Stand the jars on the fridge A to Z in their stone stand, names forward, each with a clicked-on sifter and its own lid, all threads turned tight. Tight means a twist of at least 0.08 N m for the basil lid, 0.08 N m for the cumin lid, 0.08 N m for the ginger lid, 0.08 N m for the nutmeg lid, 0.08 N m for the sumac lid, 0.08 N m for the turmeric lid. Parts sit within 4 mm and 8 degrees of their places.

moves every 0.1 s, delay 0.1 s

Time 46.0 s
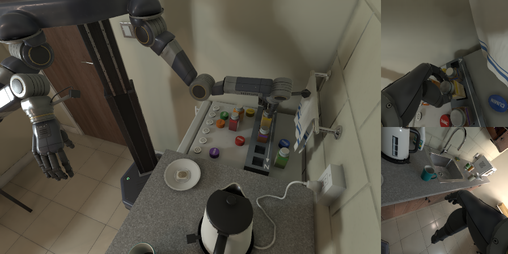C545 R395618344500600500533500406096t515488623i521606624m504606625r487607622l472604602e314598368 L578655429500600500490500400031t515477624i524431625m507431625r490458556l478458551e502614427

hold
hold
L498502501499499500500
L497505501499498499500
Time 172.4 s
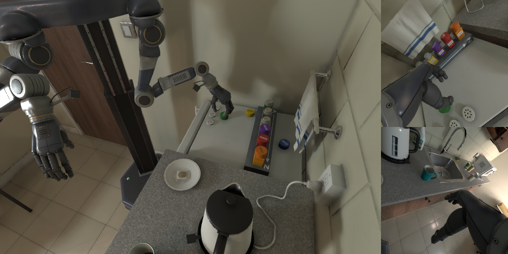C545 R395618344500600500533500406096t515488623i521606624m504606625r487607622l472604602e314598368 L523665447500600499412501548048t515485624i524422626m506422625r490460565l478460557e429634447

L476537518501492500500l501500501
L489533510
L498524503
L501514501500500501500l500501501
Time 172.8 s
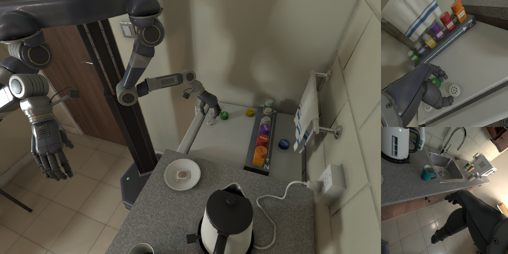C545 R395618344500600500533500406096t515488623i521606624m504606625r487607622l472604602e314598368 L511679455501600500407500536048t515485624i524422626m506422625r490459566l479460559e415627443

hold
L500501501
hold
hold
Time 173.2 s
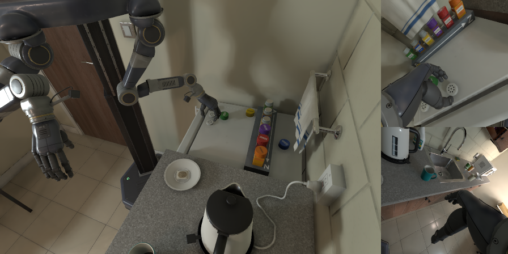C545 R395618344500600500533500406096t515488623i521606624m504606625r487607622l472604602e314598368 L511682455500600500407500536048t515485624i524422626m506422625r490459566l479461560e416627444

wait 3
L501500501
hold
hold
L501510501
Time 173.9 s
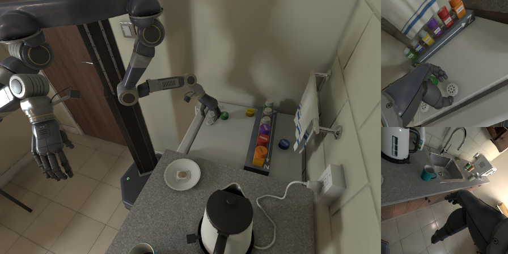C545 R395618344500600500533500406096t515488623i521606624m504606625r487607622l472604602e314598368 L512682455500600500407500536048t515485624i524422626m506422625r490459566l479461560e416627444

L501519501t500496500i500505499m500504500
L501519501t500495500i500506499
L500515501t500495500i500505500m500504500
L500509501t499496500i500504500m500504500
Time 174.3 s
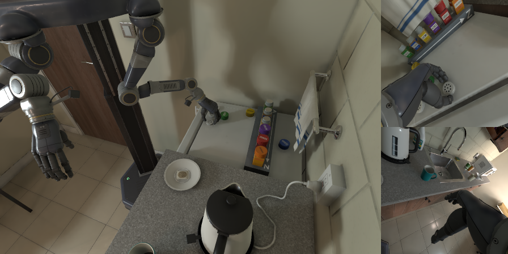C545 R395618344500600500533500406096t515488623i521606624m504606625r487607622l472604602e314598368 L512689455500600500407500536040t516481624i524427625m506425625r490459566l479461560e416628444

Lt499496500i500504500m500504500
Li500505500m500504500
L500504501t499500500i500499500m500504500
Li500499500m500504500
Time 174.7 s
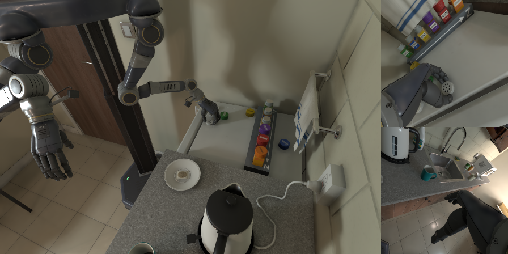C545 R395618344500600500533500406096t515488623i521606624m504606625r487607622l472604602e314598368 L512690455500600500407500536035t515480625i524430625m506430625r490459566l479461560e417628445

Lt500497500i500501500m500499500
L500502501t500493499i499504500m500501500r500500499l500500499
L503491500t500489498i499505499m500502499r500500497l501500497e502501497
L511478497m500504499
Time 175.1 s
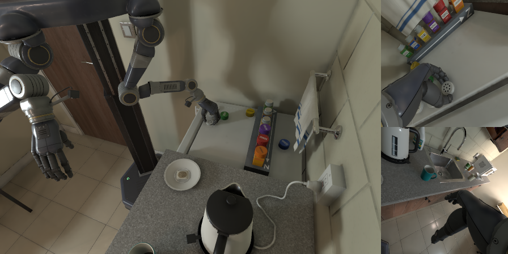C545 R395618344500600500533500406096t515488623i521606624m504606625r487607622l472604602e314598368 L512690455499600500407499536034t515479624i524430626m506430625r490459565l479461559e417628445

L528467490i499506499m500505499r500500497l501499497
L543464484r500500497l501500497
L553467481l500500498
L557471480r499500497l500500498
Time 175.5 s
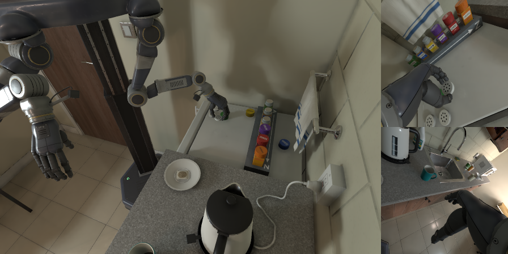C545 R395618344500600500533500406096t515488623i521606624m504606625r487607622l472604602e314598368 L526676449500600500407500536033t515479624i524430626m506431625r491459561l480461555e425633447

L558473479
L557473478499500499500r500499497l500499498
L557473478
L557475479
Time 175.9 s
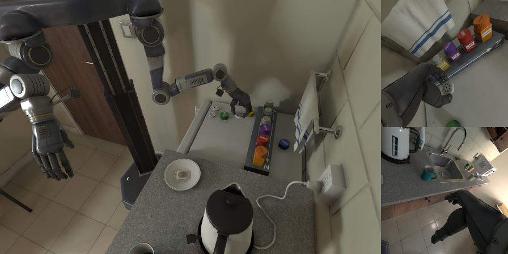C545 R395618344500600500533500406096t515488623i521606624m504606625r487607622l472604602e314598368 L551664439500600500407500536033t515479624i524430626m506431625r490459558l479460553e452639456

L556478479r499499498l500499499
L551484481e556484505
L538495486
L523504493
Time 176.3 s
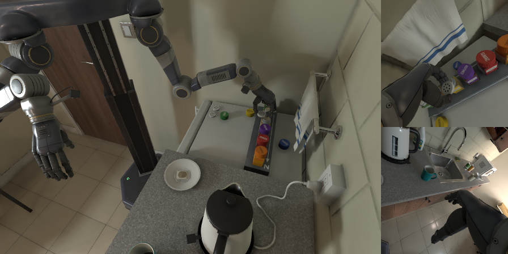C545 R395618344500600500533500406096t515488623i521606624m504606625r487607622l472604602e314598368 L574656430499600500407499536033t515479624i524430626m506431625r490458556l478459552e479634459

L509507497
L501505500
hold
hold
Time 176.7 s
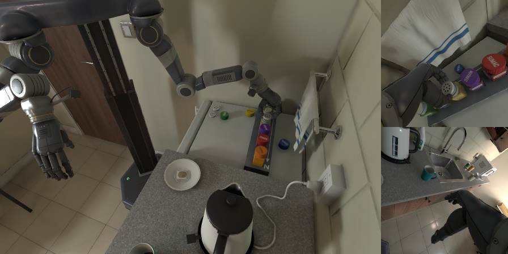C545 R395618344500600500533500406096t515488623i521606624m504606625r487607622l472604602e314598368 L579659428500600500407500536033t515479624i524430626m506431625r490458556l478459552e484632459

hold
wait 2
L498499501
hold
hold
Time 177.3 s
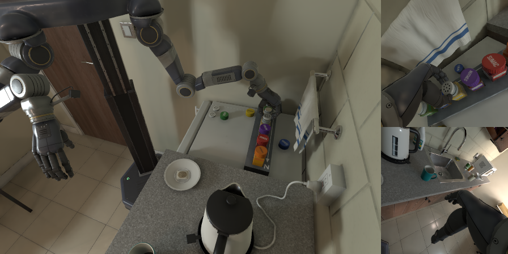C545 R395618344500600500533500406096t515488623i521606624m504606625r487607622l472604602e314598368 L578659428500600500407500536033t515479624i524430626m506431625r490458556l478459552e484632459

L499499501
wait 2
L499501501
L499502501
L499504500
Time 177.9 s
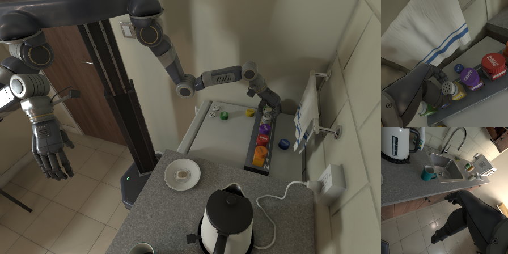C545 R395618344500600500533500406096t515488623i521606624m504606625r487607622l472604602e314598368 L578660428500600500407500536033t515479624i524430626m506431625r490458556l478459552e484633459

L499505500
L499506501
L499505501
L499503501
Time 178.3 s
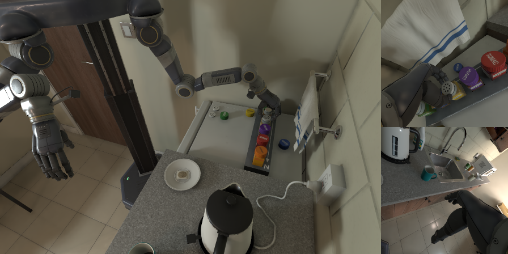C545 R395618344500600500533500406096t515488623i521606624m504606625r487607622l472604602e314598368 L578662428500600500407500536033t515479624i524430626m506431625r490458556l478459552e483633459

Lt501493499i500504499m500503498r500499500l500499499
Lt500498500i500501500m500501500l500499500
L499499501t500501500i500499500m500499500r500501500l500500501
Lt500502500i500498500m500498500r500501500l500501501
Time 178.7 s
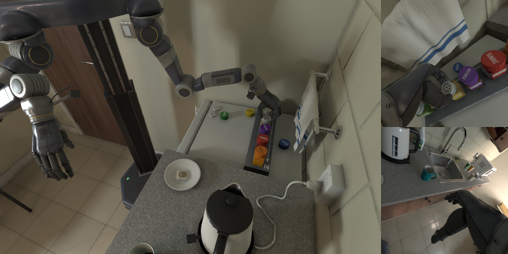C545 R395618344500600500533500406096t515488623i521606624m504606625r487607622l472604602e314598368 L578662428500600500407500536035t515480624i524429626m506430625r490458556l478458552e483633459

Lt500503500i500497500m500497500
Lt500504500i500496500m500496500
Lt500502500i500495500m500495500r500500501
Li500497500r500501504l500500502
L499495500l501502505
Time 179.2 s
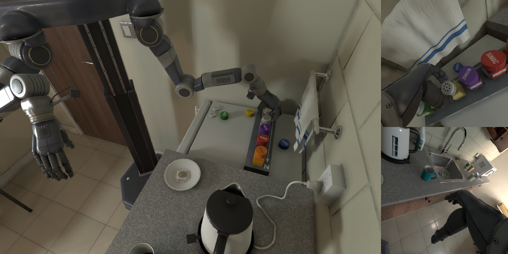C545 R395618344500600500533500406096t515488623i521606624m504606625r487607622l472604602e314598368 L578662428500600500407500536043t515483624i524425626m506426625r490459557l478459552e483633459

L499490501r500501506l501501504
L495489502l500499503
L489492505r500500504l501500502
L485497506
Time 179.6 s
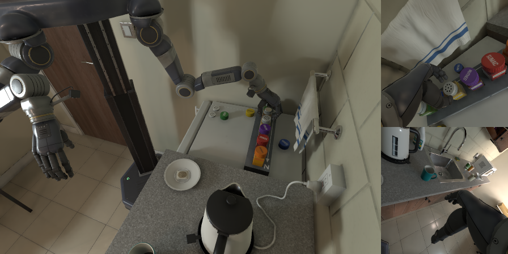C545 R395618344500600500533500406096t515488623i521606624m504606625r487607622l472604602e314598368 L578659429500600500407500536044t515483624i524423626m506424625r490460563l478460557e483633459

L483500507r500500502
L487504505l500500501
L494507503l500500501
L499510501
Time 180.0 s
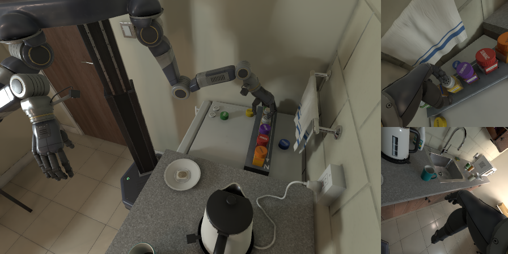C545 R395618344500600500533500406096t515488623i521606624m504606625r487607622l472604602e314598368 L572659431500600500407501536044t515483624i524423626m506424625r490460566l479460558e477635459

L499514501
L498519501501500502500
L498523501
L498524501i499498500
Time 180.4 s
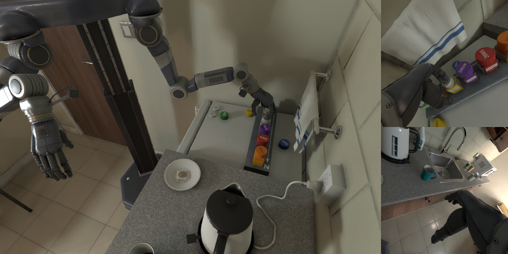C545 R394618344500600500533500406096t515488623i521606624m504606625r487607622l472604602e314598368 L572661431504600499407504536043t515483624i524425625m506425624r490460566l478460559e476635459

Lm501497502
L498523502m501497502
Li499497502m501496502
L497522502i499496502m501495503
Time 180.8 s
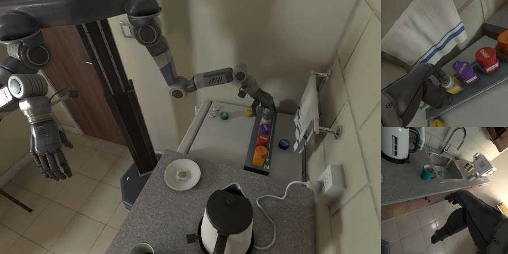C545 R394618344500600500533500406096t515488623i521606624m504606625r487607622l472604602e314598368 L572661431505600498407506536042t515483624i524426624m506426624r490460566l478460559e475636459

L497513502
L498500502t500501500i499493502m501492503
L499490505502495505500t500505500i499490501m501489502
L500484510501488503500m501489501
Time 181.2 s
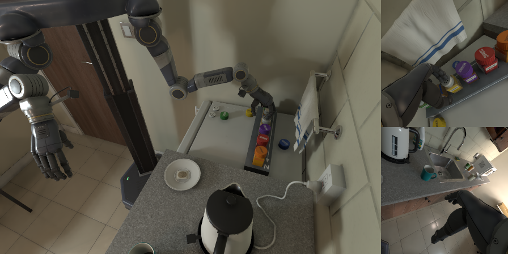C545 R395618344500600500533500406096t515488623i521606624m504606625r487607622l472604602e314598368 L571660431503600499407503536046t515483624i523422626m506423626r490460566l478460559e476635459

L498486522500477501500i501499499m500497499
L496496534500464501500m499503498
L495506540500457501500i501503500
L498511541500455500500i500501500m500503500e497501499
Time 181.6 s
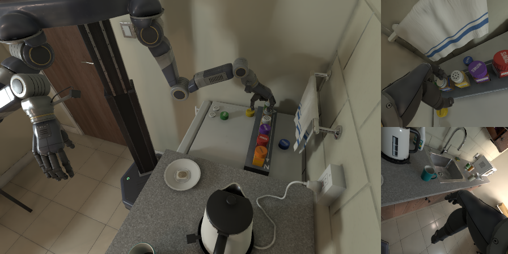C545 R395618344500600500533500406096t515488623i521606624m504606625r487607622l472604602e314598368 L571657440500600500400500502057t515488624i524417625m507415626r490460566l478460559e476636458

L499516542501454500500e503499500
L499518542501454500500m500501500
L498524539500457500500
L498532535500460500500
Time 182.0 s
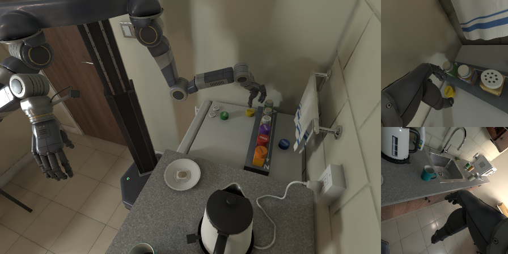C545 R395618344500600500533500406096t515488623i521606624m504606625r487607622l472604602e314598368 L571663458500600500421500439055t515488624i524418625m506418625r490460566l478460559e476636457

L498532525501471500500
L499527513501485500500
L499518505500495500500
L499509502
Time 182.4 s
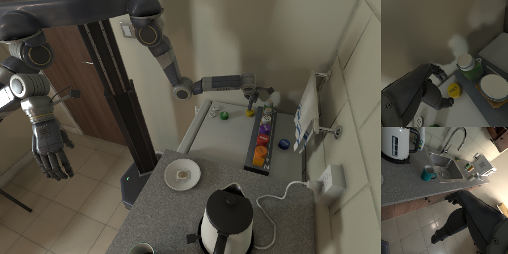C545 R395618344500600500533500406096t515488623i521606624m504606625r487607622l472604602e314598368 L570676468500600500454500411055t515488624i524418625m506418625r490460566l478460559e480634456

hold
hold
L499510501
L499520501t500496500i500504500m500504500
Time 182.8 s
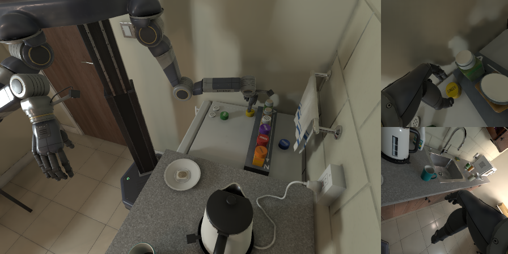C545 R395618344500600500533500406096t515488623i521606624m504606625r487607622l472604602e314598368 L570678469500600500455500411055t515488624i524418625m506418625r490460566l478460559e480634456

L499521500t500495500i500505500m500505500
L500516500t500495500i500505500m500505500
L499509501t500496500i500505500m500505500
L499503501500500499500t500496500i500505500m500505500
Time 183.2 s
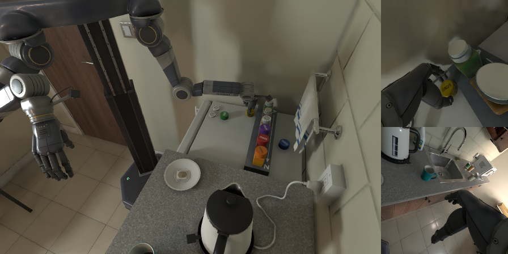C545 R395618344500600500533500406096t515488623i521606624m504606625r487607622l472604602e314598368 L570686469499600500455500411046t515484624i524423625m506423625r490460566l478460559e480634455

Lt500501500i500505500m500505500
Lt500496500i500501500m500501500
Lt501487498i499504499m500503499r500499498l501500498
Lt502479496i499506498m500505498r500500497
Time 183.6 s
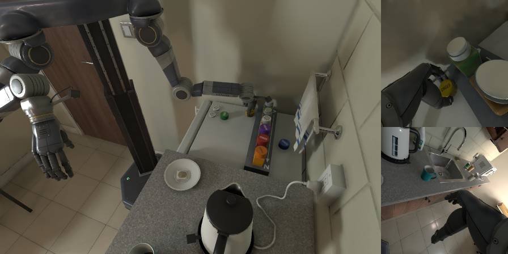C545 R395618344500600500533500406096t515488623i521606624m504606625r487607622l472604602e314598368 L570687469500600500455500411043t515485625i524427626m506427625r490460566l478460559e479634455

Li499508498m500508497r500500497l501500497
Lt501481496i499511498m500510497r500500497
L499493501r500500497l500500498
L499480501r500500497l500500498
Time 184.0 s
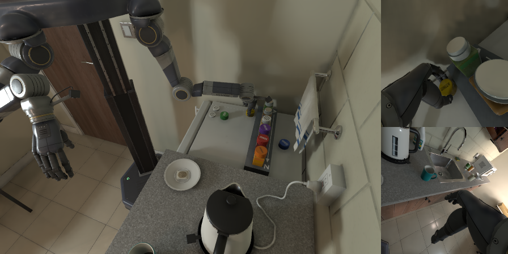C545 R395618344500600500533500406096t515488623i521606624m504606625r487607622l472604602e314598368 L570687469500600500455500411040t515481624i524426625m506426625r490460562l479460556e479634456

L500464497r500500497l500500498
L502449491
L504444480r500499497l500499498e518493498
L506448467500499500500
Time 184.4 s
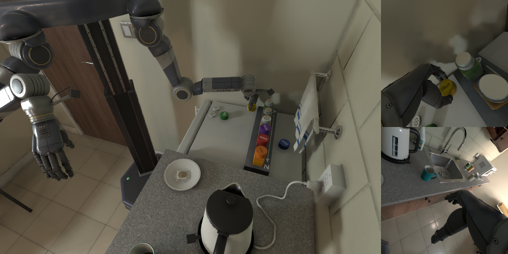C545 R395618344500600500533500406096t515488623i521606624m504606625r487607622l472604602e314598368 L571673467500600500455500411040t515481624i524426625m506426625r490460559l479460554e481634455

L509459456
L511470446r500499499l500499499
L511480443500499501500
L511488445
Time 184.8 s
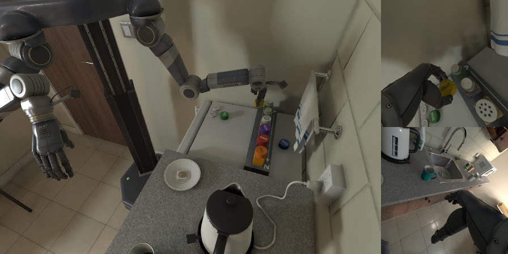C545 R395618344500600500533500406096t515488623i521606624m504606625r487607622l472604602e314598368 L574655449501600500455501410040t515481624i524426625m506426625r490459557l478459552e491629450

L508498457r499499499
L504507474
L502509489
L501506497
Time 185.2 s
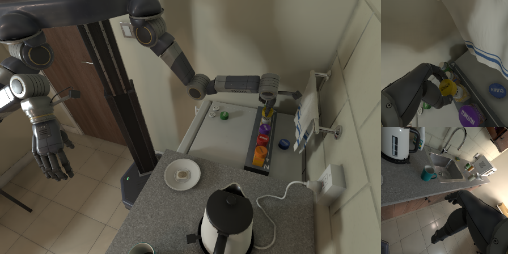C545 R395618343500600500533500406096t515488623i521606624m504606625r487607622l472604602e314598368 L578654429500600501456501410040t515481624i524426625m506426625r490458556l478458551e498622441

L499503500
hold
hold
hold
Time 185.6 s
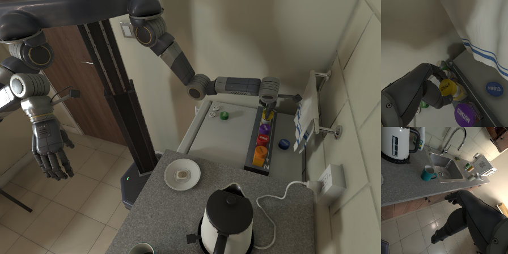C545 R395618344500600500533500406096t515488623i521606624m504606625r487607622l472604602e314598368 L578656428500600500456500410040t515481624i524426625m506426625r490458556l478458551e498622440

L500500504493500503500
L501502506487500505500
L501502505489500505500
L500502503494500503500
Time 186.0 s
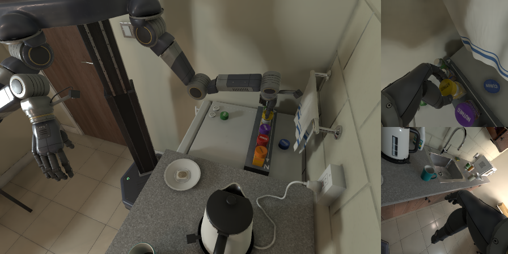C545 R395618344500600500533500406096t515488623i521606624m504606625r487607622l472604602e314598368 L578657429495599489457488411040t515481624i524426625m506426625r490458556l478458551e499622441

L499503500497500501500
L497504498
L497504497503500498500
L497504498507500497500
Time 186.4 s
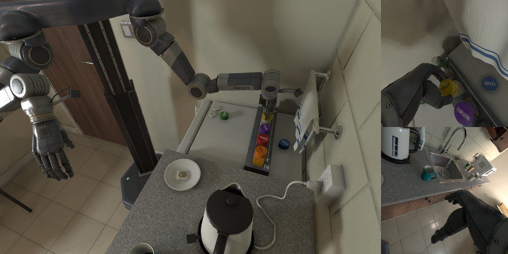C545 R395618344500600500533500406096t515488623i521606624m504606625r487607622l472604602e314598368 L578658429493599485457484411040t515481624i524426625m506426625r490458556l478458551e499622441

L497507498509500496500
L498508499510500495500
L499507499507500496500
L499504500
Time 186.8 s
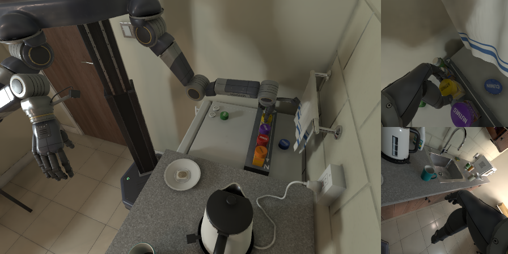C545 R395618344500600500533500406096t515488623i521606624m504606625r487607622l472604602e314598368 L578661428500600499456499410040t515481624i524426625m506426625r490458556l478458551e497623440

L499502501
hold
L499502501
hold
L499502501500503501500
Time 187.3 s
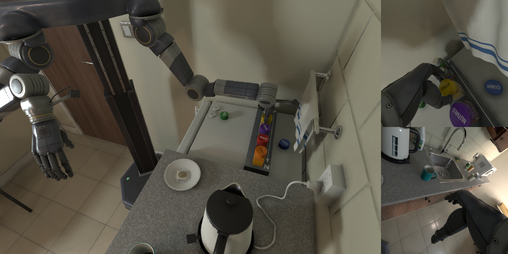C545 R395618344500600500533500406096t515488623i521606624m504606625r487607622l472604602e314598368 L578662428501600500456500410040t515481624i524426625m506426625r490458556l478458551e497624440

L500502501500522501500e488512516
L501502502500543500500
L499503502500554500500
L499503502500555500500
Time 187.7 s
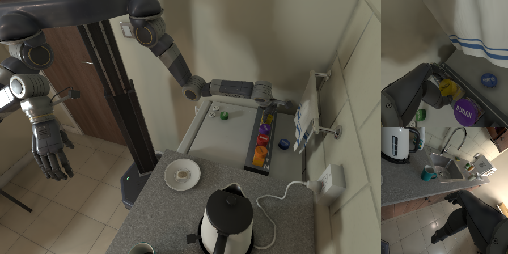C545 R395618344500600500533500406096t515488623i521606624m504606625r487607622l472604602e314599368 L578662428500600500430500428040t515481624i524426625m506427625r490458556l478458551e492628446

L499503501500554500500
L500503501500553500500e487505523
L499503501500552500500
L499502501500551500500
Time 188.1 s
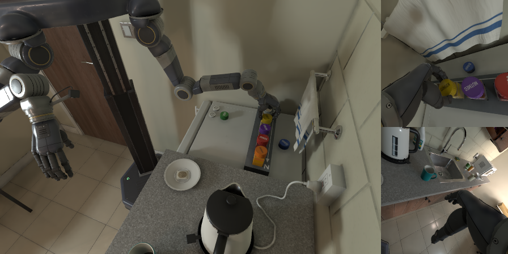C545 R395618344500600500533500406096t515488623i521606624m504606625r487607622l472604602e314598368 L578662428500600500400500500040t515481624i524426625m506427625r490458556l478458551e483633456

L499503501500552500500
L499503502499554500500t502483497i499509499m500508499r500499500
L499503502499555500500t501492499i500504499m500504499
L499503502500555500500t500501500i500499500m500500499r500501500
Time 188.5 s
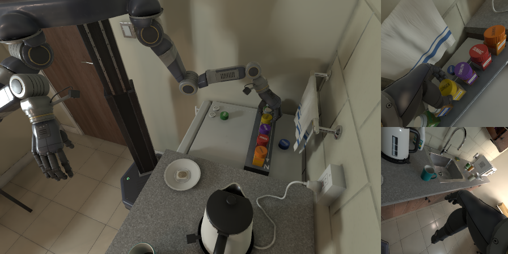C545 R395618344500600500533500406096t515488623i521606624m504606625r487607622l472604602e314598368 L578662428500600501429500570040t515481624i524426625m506427625r490458556l478458551e489630463

L499501502499541500500t499502500i500498500m500498500r500501500
L499500501499519501500t499503500i500498500m500497500e517486506
L499498501500491500500t500504500i500497500m500496500
L498497502500465500500i500496500m500496500r500501502l500501502
